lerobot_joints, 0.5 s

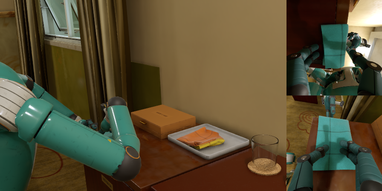R joints 65 33 -46 108 63 -62 64, 454 95 32, 12 71 -70, 98 2 19, 27, tips 0 -22 146, 12 21 147, -12 22 146. L joints 59 71 -82 71 12 73 -138, 453 249 -26, 10 -99 -9, 1 -9 100, 79, tips 0 49 146, 12 -48 147, -12 -48 147. Torso joints 420. Base. Camera -33 -1063 520, 48 84 -26, 86 -51 -7
{"right_j1.pos": 65.1, "right_j2.pos": 32.5, "right_j3.pos": -46.1, "right_j4.pos": 107.7, "right_j5.pos": 62.8, "right_j6.pos": -62.4, "right_j7.pos": 64.3, "right_grip.pos": 21, "right_thumb_x.pos": 0.0, "right_thumb_y.pos": -22.1, "right_thumb_z.pos": 145.5, "right_index_x.pos": 11.5, "right_index_y.pos": 21.5, "right_index_z.pos": 146.5, "right_middle_x.pos": -11.5, "right_middle_y.pos": 21.6, "right_middle_z.pos": 146.4, "left_j1.pos": 59.1, "left_j2.pos": 70.9, "left_j3.pos": -82.0, "left_j4.pos": 71.0, "left_j5.pos": 11.8, "left_j6.pos": 72.6, "left_j7.pos": -138.4, "left_grip.pos": 63, "left_thumb_x.pos": 0.0, "left_thumb_y.pos": 49.0, "left_thumb_z.pos": 145.7, "left_index_x.pos": 11.5, "left_index_y.pos": -47.7, "left_index_z.pos": 146.9, "left_middle_x.pos": -11.5, "left_middle_y.pos": -47.5, "left_middle_z.pos": 146.5, "t1.pos": 420.1, "forward.pos": 0.0, "left.pos": 0.0, "turn_left.pos": 0.0}

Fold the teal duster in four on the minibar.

{"right_j1.pos": 64.6, "right_j2.pos": 32.4, "right_j3.pos": -46.3, "right_j4.pos": 107.3, "right_j5.pos": 62.6, "right_j6.pos": -61.9, "right_j7.pos": 63.8, "right_grip.pos": 21, "right_thumb_x.pos": 0.0, "right_thumb_y.pos": -22.1, "right_thumb_z.pos": 145.6, "right_index_x.pos": 11.5, "right_index_y.pos": 22.0, "right_index_z.pos": 146.9, "right_middle_x.pos": -11.5, "right_middle_y.pos": 21.3, "right_middle_z.pos": 146.3, "left_j1.pos": 59.0, "left_j2.pos": 70.9, "left_j3.pos": -82.0, "left_j4.pos": 71.0, "left_j5.pos": 11.8, "left_j6.pos": 72.6, "left_j7.pos": -138.4, "left_grip.pos": 63, "left_thumb_x.pos": 0.0, "left_thumb_y.pos": 49.2, "left_thumb_z.pos": 145.6, "left_index_x.pos": 11.5, "left_index_y.pos": -48.1, "left_index_z.pos": 146.9, "left_middle_x.pos": -11.5, "left_middle_y.pos": -47.9, "left_middle_z.pos": 146.5, "t1.pos": 420.1, "forward.pos": -0.1, "left.pos": -0.1, "turn_left.pos": 0.0}
